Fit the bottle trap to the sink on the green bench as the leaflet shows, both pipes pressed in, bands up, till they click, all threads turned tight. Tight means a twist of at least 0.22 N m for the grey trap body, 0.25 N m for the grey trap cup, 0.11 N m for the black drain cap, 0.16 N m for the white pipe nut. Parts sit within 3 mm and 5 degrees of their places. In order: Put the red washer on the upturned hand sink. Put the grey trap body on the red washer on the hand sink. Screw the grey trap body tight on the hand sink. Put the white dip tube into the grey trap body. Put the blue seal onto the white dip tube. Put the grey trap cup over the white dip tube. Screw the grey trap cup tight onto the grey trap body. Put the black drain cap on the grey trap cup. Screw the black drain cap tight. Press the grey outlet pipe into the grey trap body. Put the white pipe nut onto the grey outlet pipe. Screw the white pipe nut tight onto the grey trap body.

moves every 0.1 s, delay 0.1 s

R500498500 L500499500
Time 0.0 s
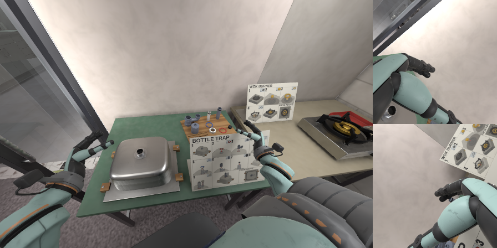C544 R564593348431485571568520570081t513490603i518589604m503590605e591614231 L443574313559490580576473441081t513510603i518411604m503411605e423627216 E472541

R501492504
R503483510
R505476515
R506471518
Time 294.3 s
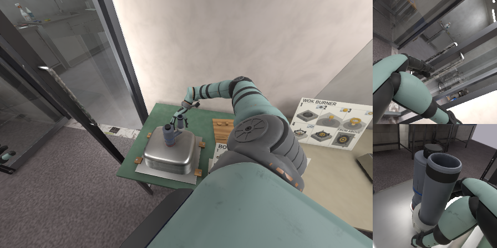C549 R494642368513584447403500477061t512502605i518576605m503576606e555570354 L389573291532490594590473467081t513510603i518411604m503411605e417619188 E454549

hold
hold
Rt500503500i500496500m500496500
Rt500508500i500490500m500490500
Rt500510500i500489500m500488500
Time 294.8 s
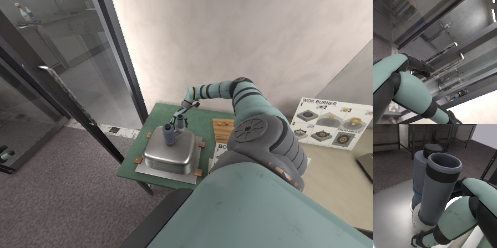C549 R494642368513584447403500477058t512504605i518574605m503574606e555570354 L389573291532490594590473467081t513510603i518411604m503411605e417618188 E454549

Rt500510500i500496500m500495500
Rt500501500i500499500
Rt501512499i499491499m500495499
Rt502524496i499483497m500491498
Rt502531493i499480496m500489497
R501498499500506500500
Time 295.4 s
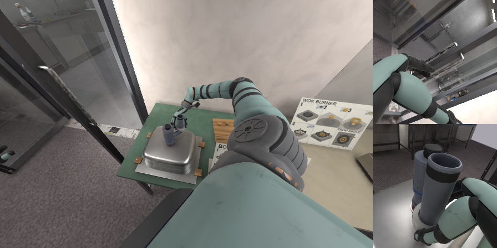C549 R494642368513584447403500477044t512510605i518566605m503567605e555570354 L389573291532490594590473467081t513510603i518411604m503411605e417618188 E454549

R502498499500520500500t503532492i500478495m501487497
R503498499500532500500t503531492
R503498498500537500500t502529493i499480496m501488498
R504498498500537500500t502527494i499482496m500489498
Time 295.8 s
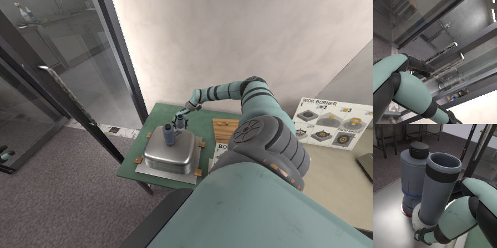C549 R494642368491584446402501518044t512510605i518566605m504567605e568567350 L389573291532490594590473467081t513510603i518411604m503411605e417618188 E454549

R504498497500537501500t502524496i499484497m500490498
R503499497501538501500t503521496i499485497m500491497
R503499497500538500500t503519497i499487498m500491498
R502498496500537501500t502518497i499488498m500492498
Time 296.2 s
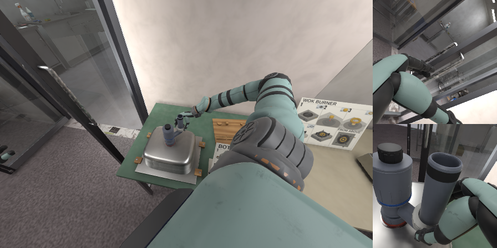C549 R495642368463584460426500568044t512510605i518566606m503567605e579560346 L389573291532490594590473467081t513510603i518411604m503411605e417618188 E454549

R502498496500537501500t502519497i499487497e504490498
R503498495500537500500t502521496i499486497m501491498e503499498
R503499495500537499500t503523496i500485497
R502498495500536500500t503524496i500484497m500490498e501521497
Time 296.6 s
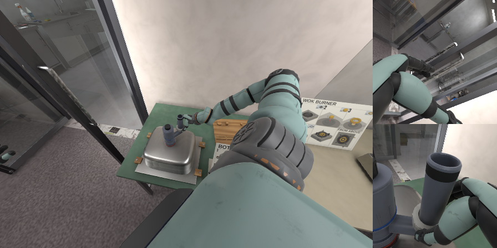C549 R495642368447584486474500597044t512510604i518566605m504567605e580559345 L389573291532490594590473467081t513510603i518411604m503411605e417618188 E454549

R501498494500532500500t502525496i499483497e503530494
R501498495500527500500e503536491
R501498495500521500500t503523496i499483497e500534491
R501499496500517500500e499531491
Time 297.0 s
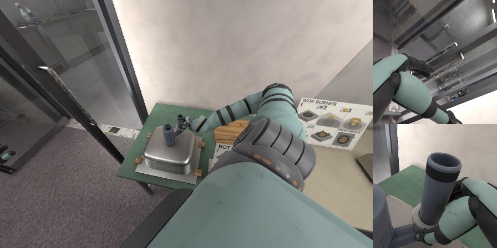C549 R495643367446584508515500599044t511510605i518567606m503567606e581572341 L389573291532490594590473467081t513510603i518411604m503411605e417618188 E454549

R501499496500515500500t504521496i499484497e498530490
R501498496500515500500e497532488
R501498496500516500500e495535486
R501499496500516500500e493538483
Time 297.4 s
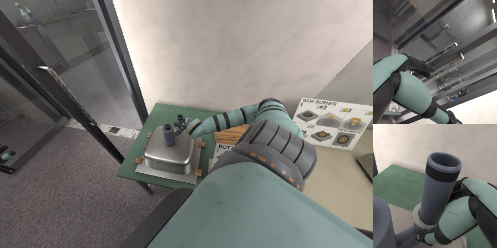C549 R495643367449584519536501593044t511510604i519567606m503567606e580585337 L389573291532490594590473467081t513510603i518411604m503411605e417618188 E454549

R501499496501516500500t506521497e491539481
R501498496501514500500i498485497m500490497e490534482
Rt506520497e493520489
R502499496500503500500t507520497
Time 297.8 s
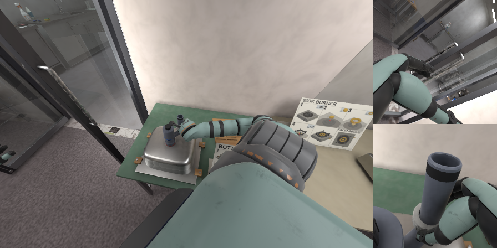C549 R495642367453584528551500586044t510511604i519566606m503568606e577597330 L389573291532490594590473467081t513510603i518411604m503411605e417618188 E454549

hold
R502498497
R502498497500503500500t508521496i498484496m500489497
R501498496500508500500e491520487
R501498496500512500500e486532477
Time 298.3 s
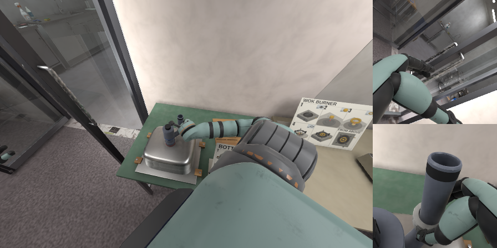C549 R495642367453584529553500585044t510511604i520566606m504568606e576600328 L389573291532490594590473467081t513510603i518411604m503411605e417618188 E454549

R501498496500513500500e483534473
R502498495501511499500t509521497i497484497e483529476
R502499496501507499500
R502499496500504500500t511520497m499488497
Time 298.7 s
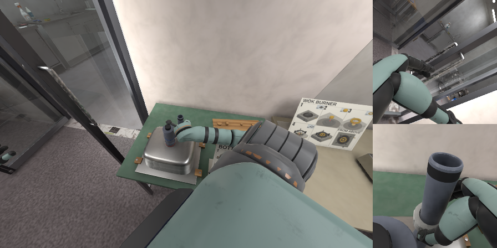C549 R495643367458584535564500577044t510511604i520566605m504568606e571610320 L390573291532490594590473467081t513510603i518411604m503411605e418619188 E454549

hold
hold
Rt507512499i498491498m499493498
Rt501502500i500499500m500499500
Rt499499500i500501500m500501500
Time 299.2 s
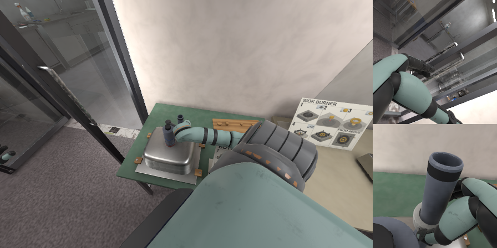C549 R495643367458584535565500576044t511511604i520566606m504569606e571611320 L389573291532490594590473467081t513510603i518411604m503411605e417619188 E454549

Rt500499500i499501500m500501500
Rt499498500i499501500m500502500
Rt500498500i499501500m500503500
Rt500493500i499507500m500507500
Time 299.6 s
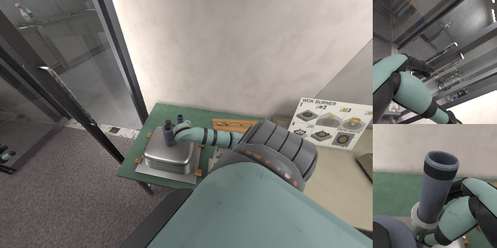C549 R495643367459584536566500575049t510509604i520570606m504571606e570611320 L389573291532490594590473467081t513510603i518411604m503411605e417618189 E454549

Rt501494500i498508499m500505499
Rt502495500i498505499m499503499
R501498499t502498500
R503494498i499499500
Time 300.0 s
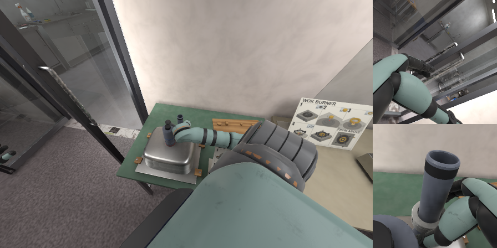C549 R495643367459584536566500575062t512503604i518577605m504576605e570612320 L389573291532490594590473467081t513510603i518411604m503411605e417618189 E454549

R506486494e503506489
R510480491e505510481
R514478491501499500500e508507481
R517480495501497500500e514501485
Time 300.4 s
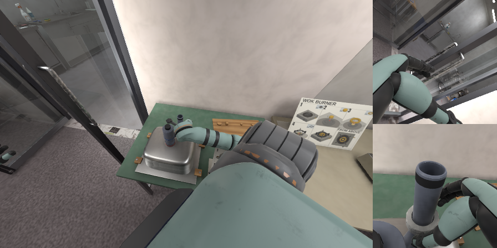C549 R498637365459584536566501575062t512502604i518576605m503577605e573614314 L389573291532490594590473467081t513510603i518411604m503411605e417618189 E454549

R521484501500494500500e524491491
R526490507500490500500e535480494
R531495514500487500500e544469495
R533498518501485500500e548456499
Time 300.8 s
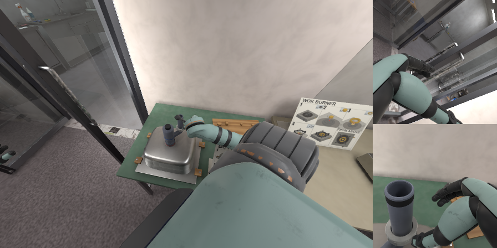C549 R508632366455584530556501583062t512502604i518576605m503577605e587606311 L389573291532490594590473467081t513510603i518411604m503411605e417618189 E454549

R533498518501484500500
R529498516500485500500
R523498512500488500500
R515498508501493500500
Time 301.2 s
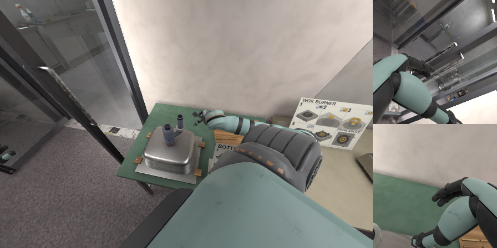C549 R521632374449584519536500593062t512502604i518576605m503577605e602586311 L389573291532490594590473467081t513510603i518411604m503411605e416618189 E454549

R507498504501497500500
hold
hold
hold
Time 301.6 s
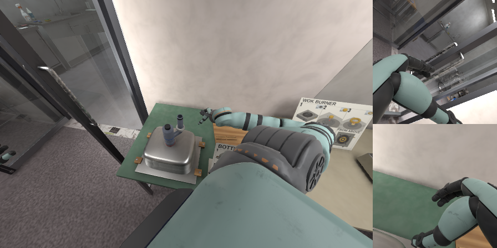C549 R524632375448584518532500595062t512502604i518576605m503577605e604583311 L389573291532490594590473467081t513510603i518411604m503411605e417619189 E454549

hold
hold
hold
hold
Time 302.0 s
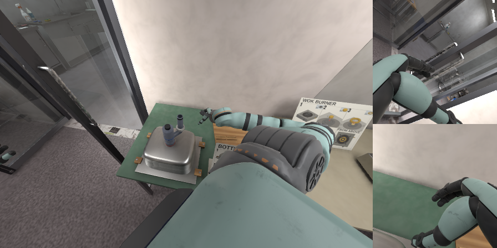C549 R524632375448584518532500595062t512502604i518576605m503577605e604583311 L389573291532490594590473467081t513510603i518411604m503411605e417619189 E454549

hold
hold
hold
hold
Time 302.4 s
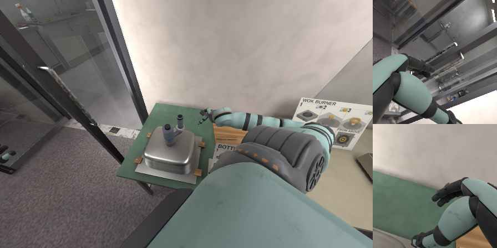C549 R524632375448584518532500595062t512502604i518576605m503577605e604583311 L389573291532490594590473467081t513510603i518411604m503411605e417619189 E454549

done
